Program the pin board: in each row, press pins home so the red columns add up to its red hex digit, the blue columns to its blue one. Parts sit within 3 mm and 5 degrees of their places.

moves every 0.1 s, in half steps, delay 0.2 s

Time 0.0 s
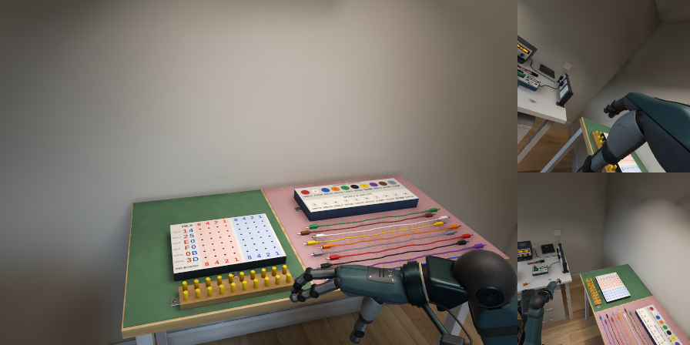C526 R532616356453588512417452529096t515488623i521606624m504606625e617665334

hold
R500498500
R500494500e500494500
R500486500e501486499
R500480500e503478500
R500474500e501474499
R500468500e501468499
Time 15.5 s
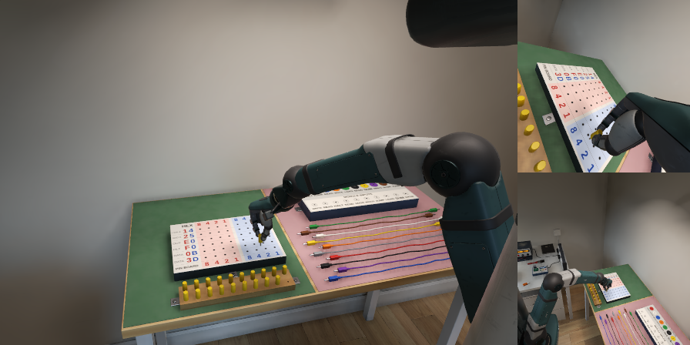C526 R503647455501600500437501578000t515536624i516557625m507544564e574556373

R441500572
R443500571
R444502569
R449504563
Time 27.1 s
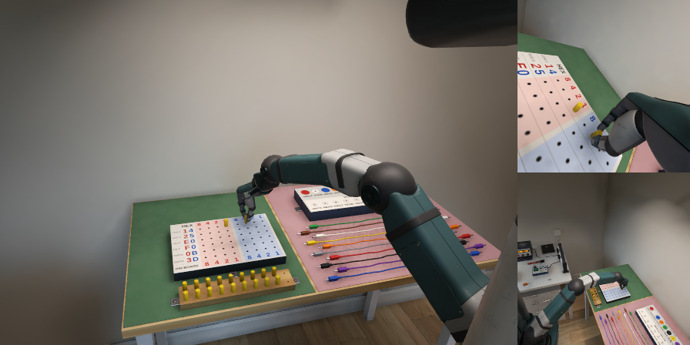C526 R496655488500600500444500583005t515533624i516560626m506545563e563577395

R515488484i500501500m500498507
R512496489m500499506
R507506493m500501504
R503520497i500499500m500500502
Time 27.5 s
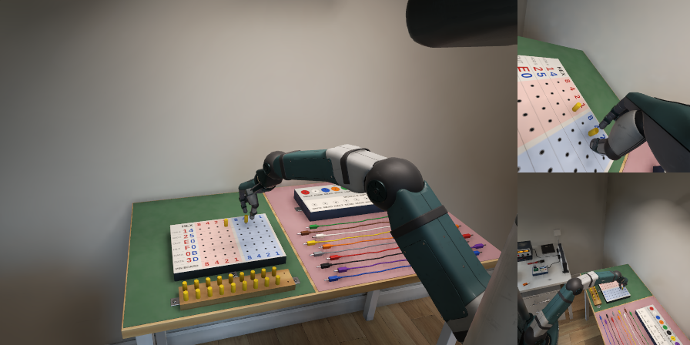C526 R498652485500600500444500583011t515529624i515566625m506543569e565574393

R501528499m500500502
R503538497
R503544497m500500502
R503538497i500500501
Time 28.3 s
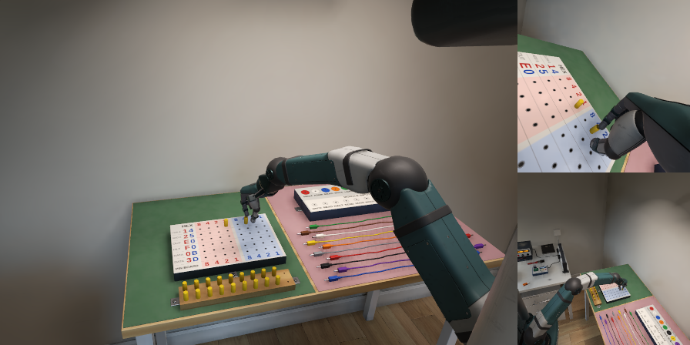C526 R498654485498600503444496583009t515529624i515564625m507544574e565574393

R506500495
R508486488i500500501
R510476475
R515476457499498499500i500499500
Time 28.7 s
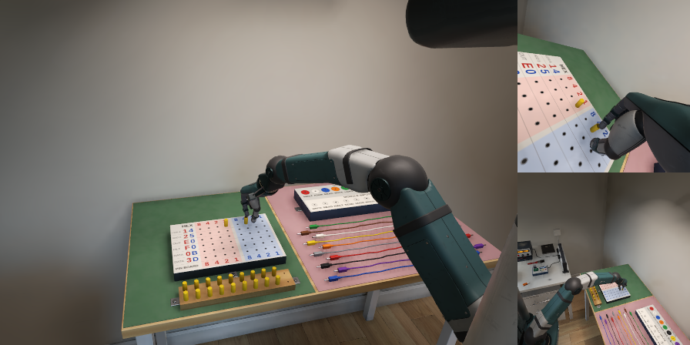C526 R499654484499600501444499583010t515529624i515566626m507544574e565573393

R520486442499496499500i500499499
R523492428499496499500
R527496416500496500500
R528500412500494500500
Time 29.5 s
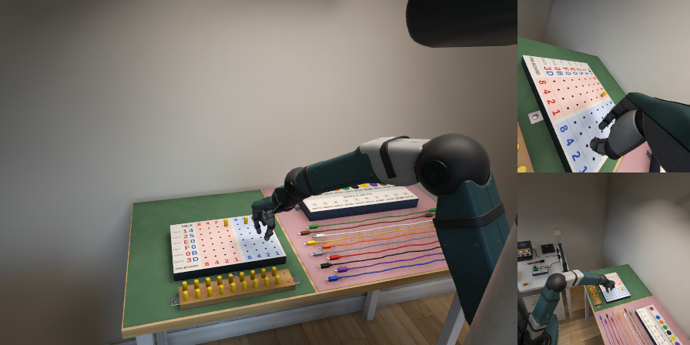C526 R510649452500600501439499579010t515529624i515564625m507544575e577553370

R527502414497494500500
R524508422499494499500
R519516434499494499500
R514528453499496499500
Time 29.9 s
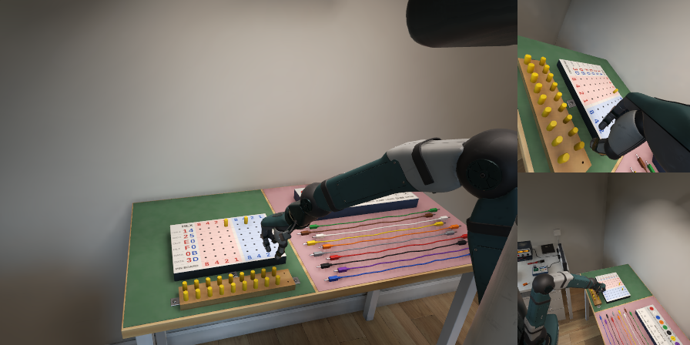C526 R516650433500600501435499576010t515529624i515564625m507544575e585548358

R509538471
R502536485500498500500
R500528494
R499516499
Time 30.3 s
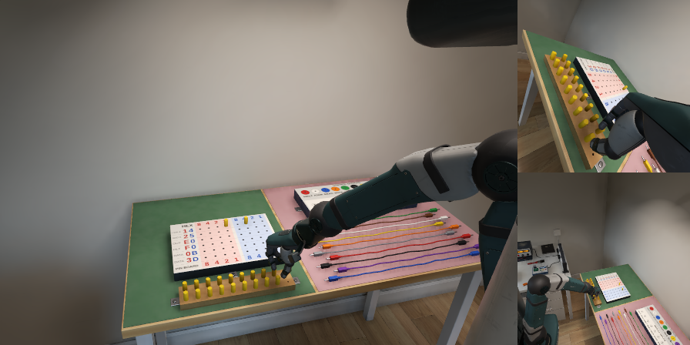C526 R518656426500600500433500574010t515529624i515564625m507544575e586547357

R499506501
R500502500
hold
hold
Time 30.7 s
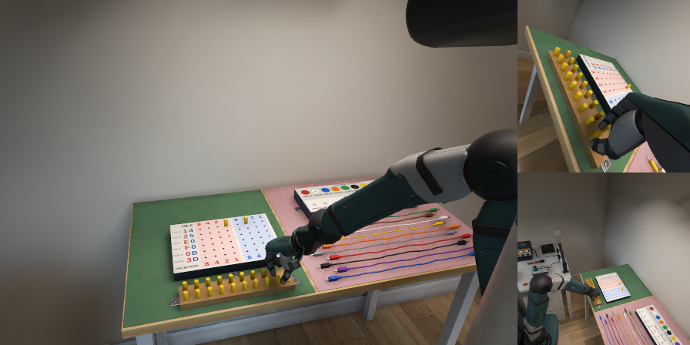C526 R518659426500600500433500574010t515529624i515564625m507544575e584548358

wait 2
R499502501t500504500i500496500
R499504501
R500504500i500495500
Rt500503500i501495500
Rt500503500i501495500
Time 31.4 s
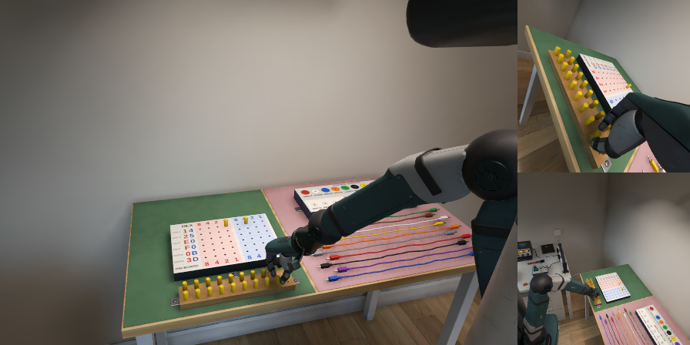C526 R518660426500600500433500574006t515532624i515562625m507544574e584548359

R500498500t500503500i501495500
R500490500t500502499i500497498m500500499
R500482500t501508497i501492496m500500497
R500470500t501513495i502487494
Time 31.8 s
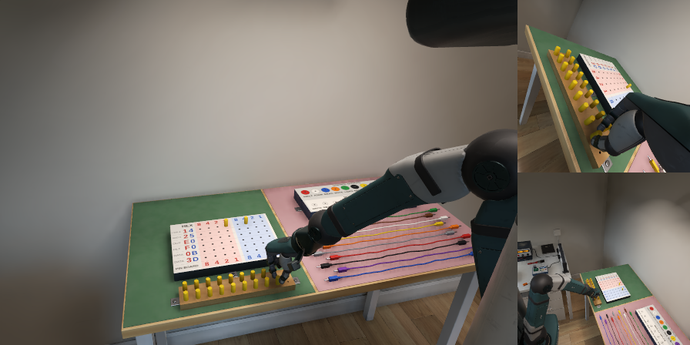C526 R518660426500600500433500574002t515534624i516558626m507544574e584548358

R499460501t501513496i502488496m500500497
R492456510m500500497
R483460520m500500497
R470470535m500500497
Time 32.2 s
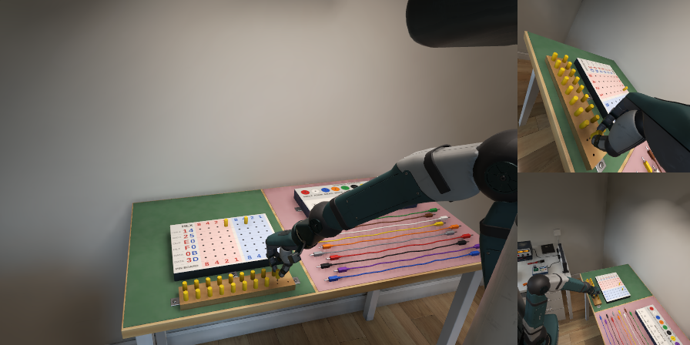C526 R518653426500600500433500574000t515535624i516557625m507544571e587547355

R456480550m500500497
R444490564
R438496572m500500497
R435500575500502500500
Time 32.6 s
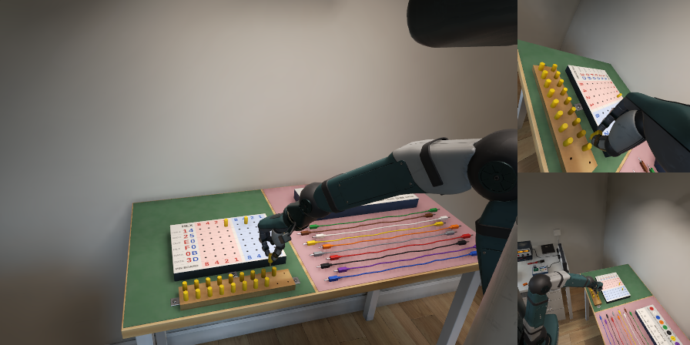C526 R511647433500600500433500574000t515535624i516557625m507544568e584548359

R435500575m500500497
R435500575
R437500573
R435500575t502512496m500501498
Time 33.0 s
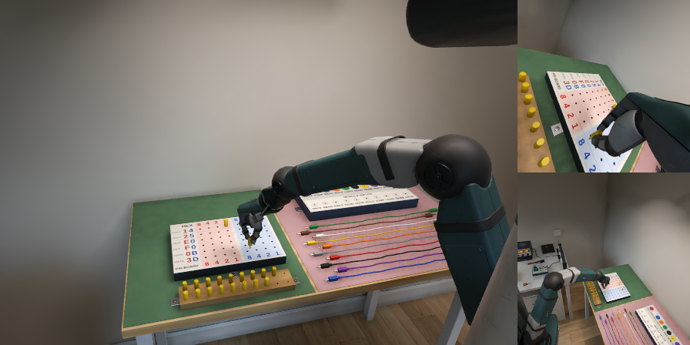C526 R496646452501600499433501575000t515535624i516557625m507544564e570558375

R436502572
R443506565
R454510553
R467520538
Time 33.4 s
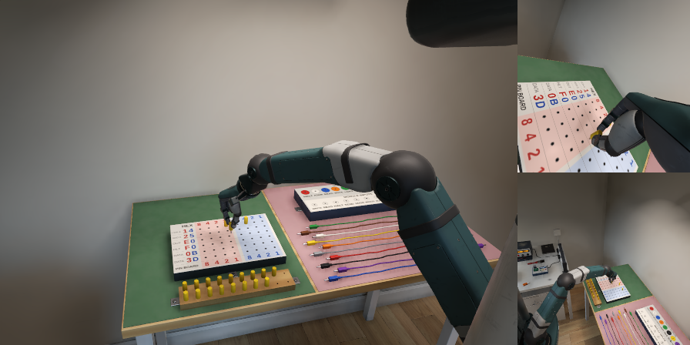C526 R482647468501600499433501575001t515535624i516557625m507545562e559572387

R477526526
R489522512
R498514504
R500506500
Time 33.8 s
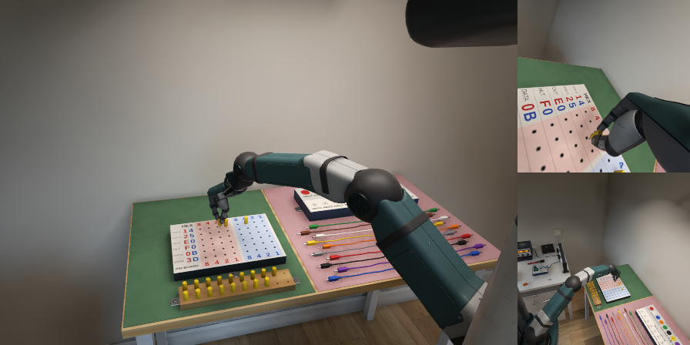C526 R475651476501600500433501575001t515535624i516557625m507545562e554581392

hold
hold
hold
R500504500
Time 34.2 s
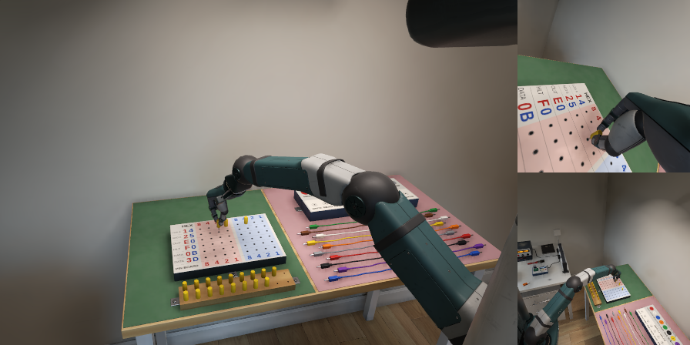C526 R475652476500600500433500575001t515535624i516557625m507545562e554581392

R500510500
R501514499
R501516499
R501516499
R501518499
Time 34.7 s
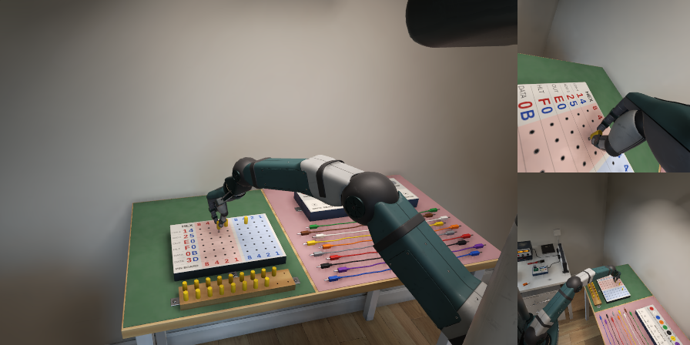C526 R475655476500600500433500575001t515535624i516557625m507545562e554582392

hold
hold
hold
R501502499t501506498i501494498
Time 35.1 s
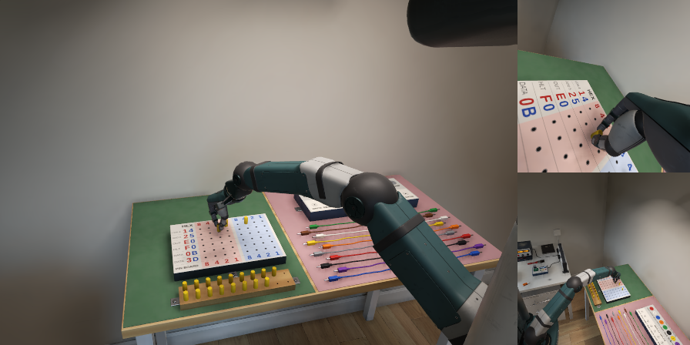C526 R475656476500600500433500575001t516535624i516557625m507545562e554582392

R501500499t501500500i500499500
R501496499t500498500i500502500
R503492497t500496500i500504500
R503484497t500496500
R504476496t500498500
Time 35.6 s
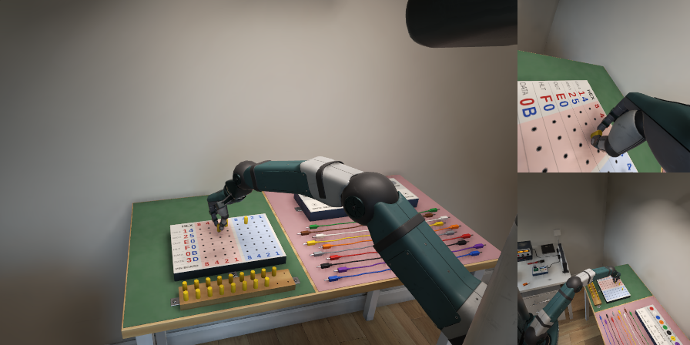C526 R475656475500600500433500575004t516533624i516560625m507545562e554581392

R512478489i499501500
R518484487t500499500i499503500m500499504
R515496489
R507508493m500499508
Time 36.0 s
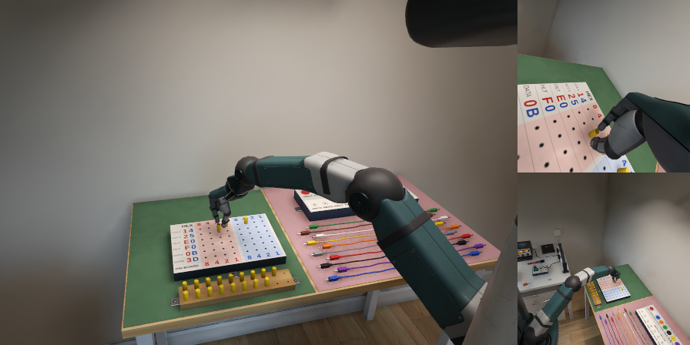C526 R477652474500600500434500575008t515531624i516562625m507545562e556578391

R503520497t500499501i500501500m500500504
R503528500
R504536499m499500502
R501538499
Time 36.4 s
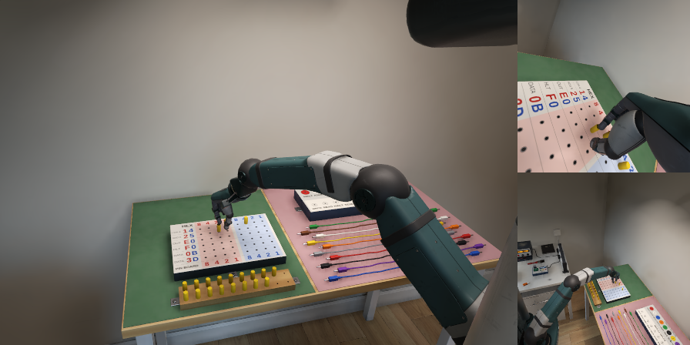C526 R479654472500600501434499575009t515529624i515564625m507544569e557576390

R503538497i500503501
Rm500500502
Ri500504502m500500502
Rm500500502
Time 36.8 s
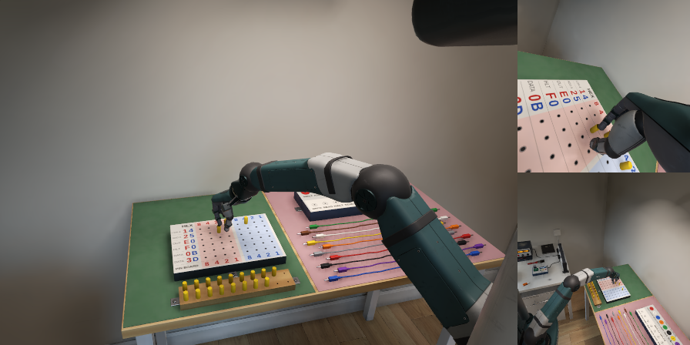C526 R479654473498600503434497575009t515529625i516562624m506544571e557576390

R503534497i499505503m500500502
R503518497
R504500496i499506502
R509486489
R517476477
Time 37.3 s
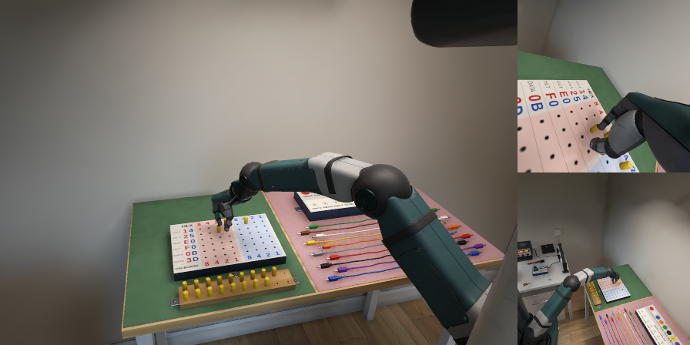C526 R479654472499600502434498575009t515529625i515564626m506543574e557576389

R529476458i500499500
R540486442i500497499
R550494427500498500500
R556496416
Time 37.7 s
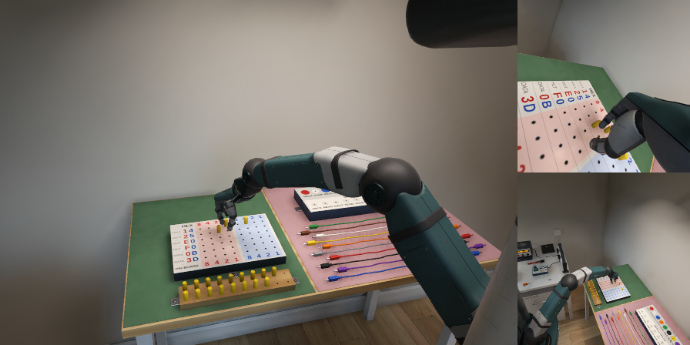C526 R484650465500600500433500575011t515529625i515567627m506544574e562567383

R558498412499496499500
R558500412
R558500412499496499500
R557502414499496499500
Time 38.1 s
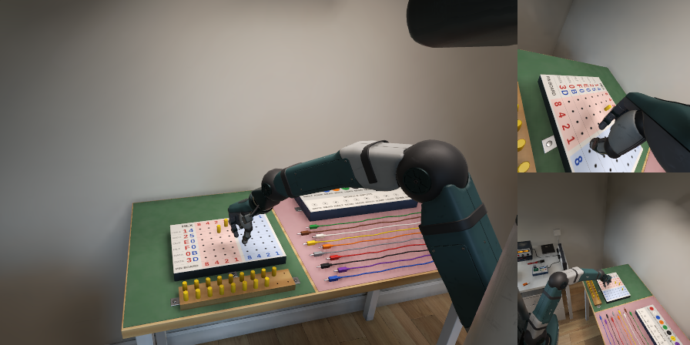C526 R494649450499600501432499573010t515529625i515565626m506544574e570557373

R550508425
R543516437499498499500
R529528455499498499500
R517538471499498499500
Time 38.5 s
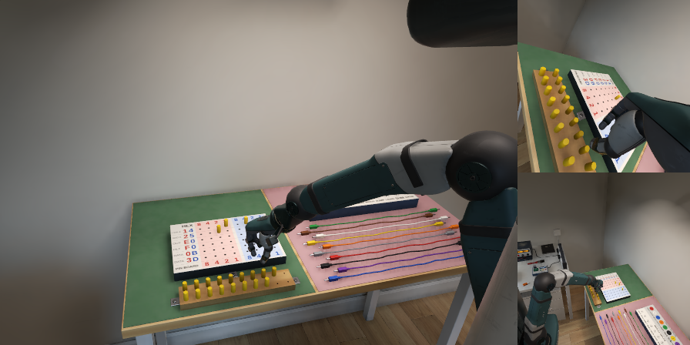C526 R508651430499600501430499572010t515529625i515565626m506544574e582548358

R508538485
R503528494
R500516500
hold
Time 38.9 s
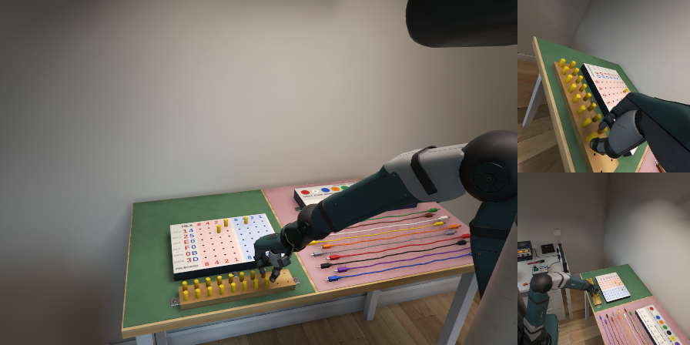C526 R511658424500600500429500571010t515529625i515565626m506544574e581548359

R500502500
hold
hold
hold
hold
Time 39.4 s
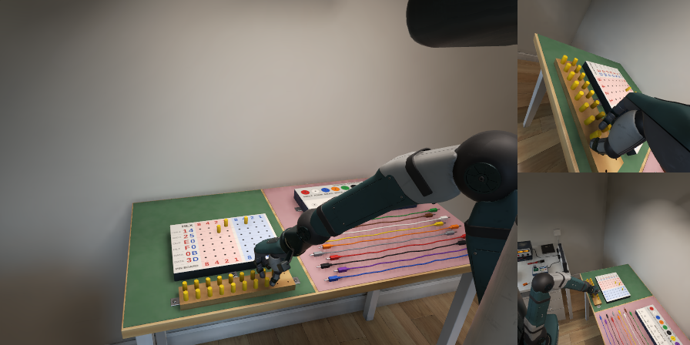C526 R511659424500600500429500571010t515529625i515565626m506544574e581549359

R500504500t500506500i501494500
R500506500
Ri501494500
Rt500505500i501494500
Rt500502499i500498499
R500498500t501507498i501493498m500500499
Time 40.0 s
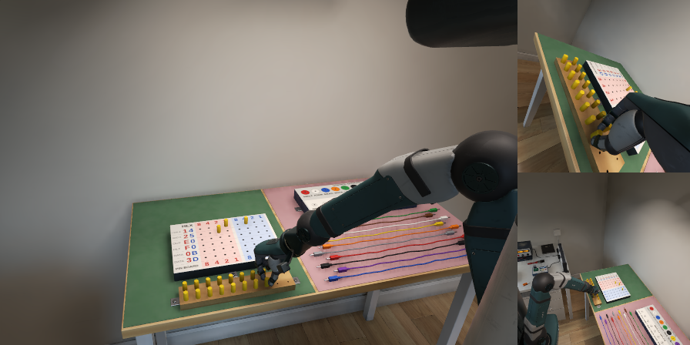C526 R511660424500600500429500571002t515534625i516559626m506544574e581549360

R500492500t501512495i502488495m500500497
R500482500t501515495i502486495
R500470500t501514495m500500497
R499458501i502486495m500500497
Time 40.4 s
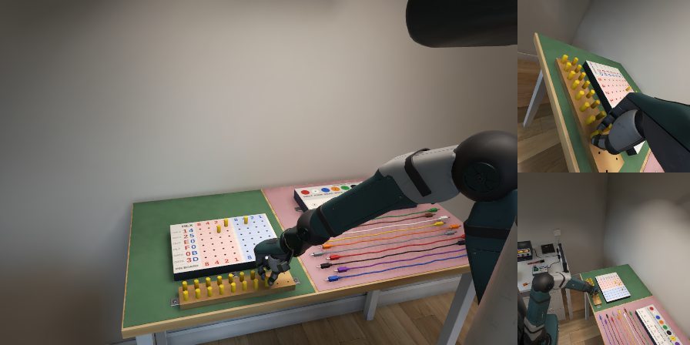C526 R511659424500600500429500571000t515536624i516558625m506544572e581548359

R498456510m500500497
R495460524500502500500m500500497
R489470542500506500500
R486478559500508500500m500500497
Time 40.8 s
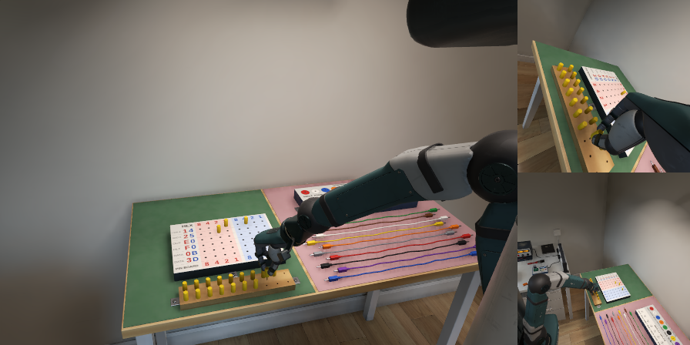C526 R511650425500600500430500571000t515536624i516557625m506544569e584547356

R482488573500508500500
R480496583500508500500
R480500588500508500500m500500497
R480502588501508501500
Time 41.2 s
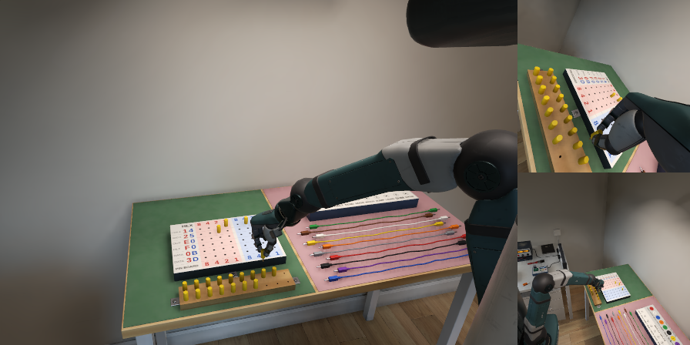C526 R508646437500600500433500574000t515536624i516557625m506544566e581549362

R482500587501508501500
R482500587501506501500
R481500590503506500500
R482502587501506501500
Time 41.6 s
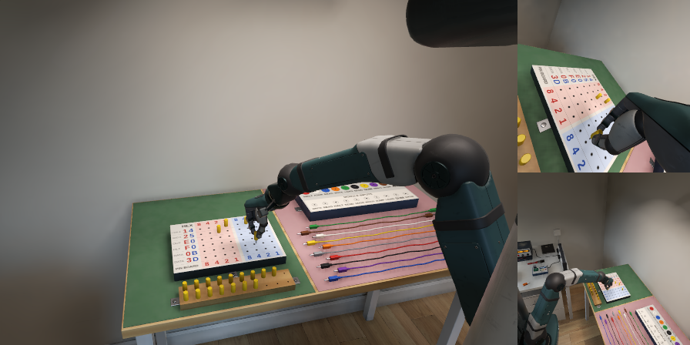C526 R502646458500600499438501579000t515536624i516557625m506544563e572558377

R483504577501506501500
R484510563501504501500
R489520545
R496526528500502500500
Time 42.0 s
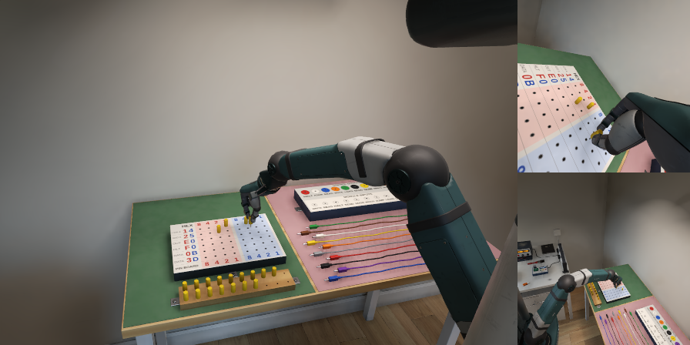C526 R498647476500600500442500581000t515536624i516557625m506544563e566568388

R499522514
R500514506
R500506500
hold
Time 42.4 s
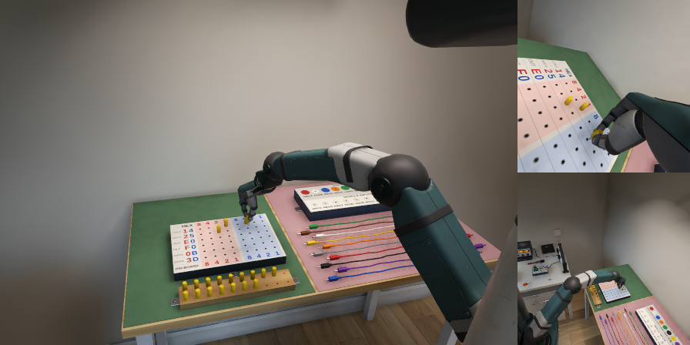C526 R497652482500600499443501582000t515536624i516557625m506544563e565572391

hold
hold
R500504500
R500510500
R501514499
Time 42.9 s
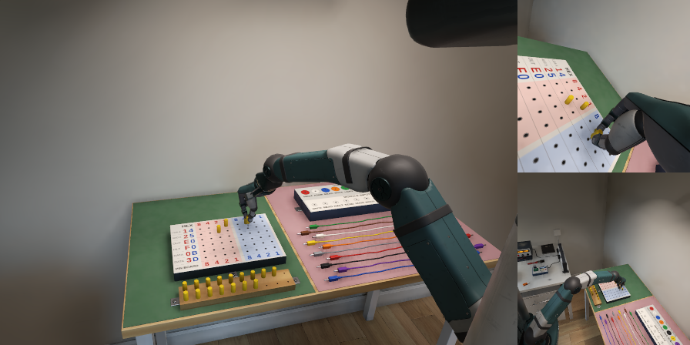C526 R497653481500600500443500582000t515536624i516557625m506544563e565572391

R501516499
R503518497
R502518496
R502512496500500500500
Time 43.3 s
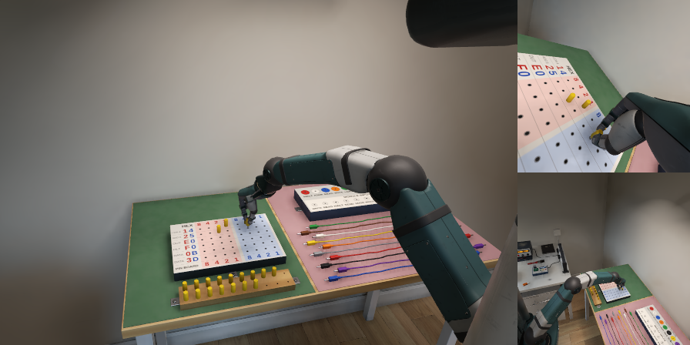C526 R497655481500600500443500582000t515536624i516557625m506544563e564573392

R501508499t503514496m500501500
hold
hold
hold
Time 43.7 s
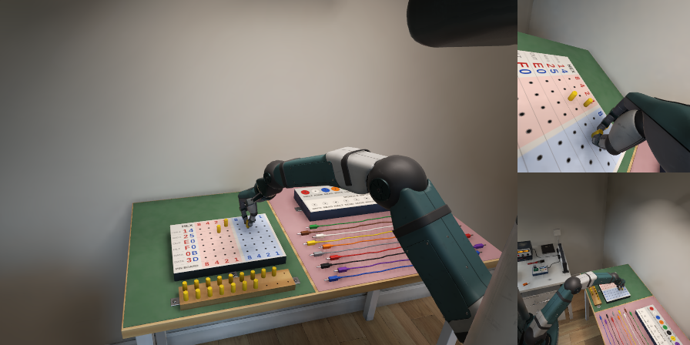C526 R497656481500600500443499582000t515536624i516558625m506544563e564573392

R501504499t501507498i501493498
R501500499t500500499i500499500
R501498499t500498500i500502500
R502494496t500496500i500504500
R503484494t500494500i499506499m500500502
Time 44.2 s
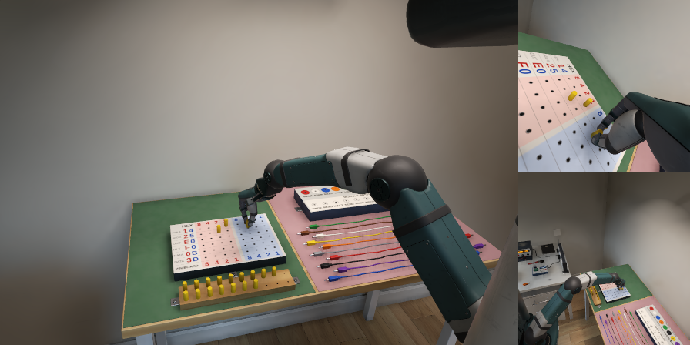C526 R497656481500600500443500582001t515536624i516559626m507545563e564573392

R503476494i499505499m500501504
R510478491m500500505
R516486488i500501500m500499508
R513498491i500499500
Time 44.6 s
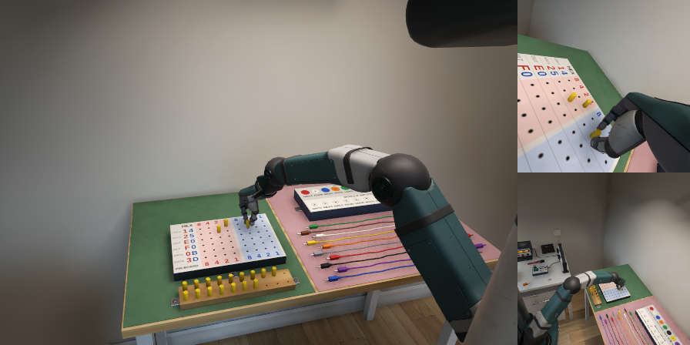C526 R498653480500600500443500582009t515530624i515564625m507545565e565571391

R507508493m500499504
R503520497m500500502
R501528499m500500502
R503538497
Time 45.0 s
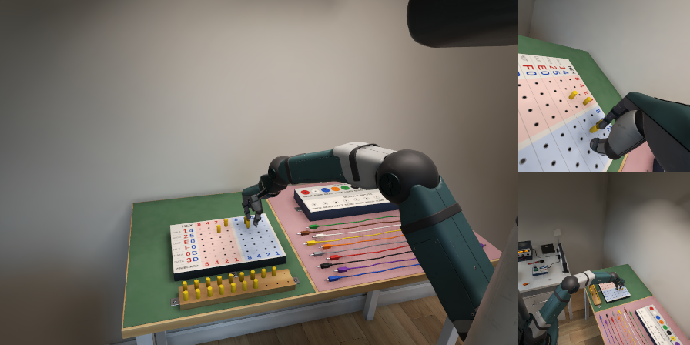C526 R500652478500600500443500582010t515529624i515565625m507544572e567568389

R503542497i500500501
R504538496
hold
hold
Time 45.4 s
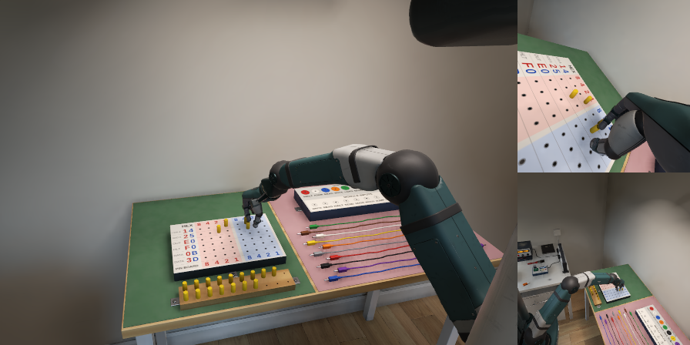C526 R500654478498600502443497582010t515529624i515564624m507544574e567569389

Ri500502501
R504534496
R504518496
R503500494
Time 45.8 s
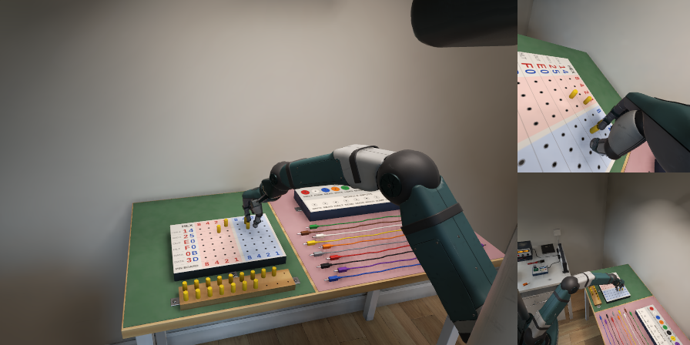C526 R500654478498600503443496582010t515529624i515564625m507544574e567569389

R504486486i500501501
R504474472497498497500
R505474452499496499500i500499500
R505486434500494500500
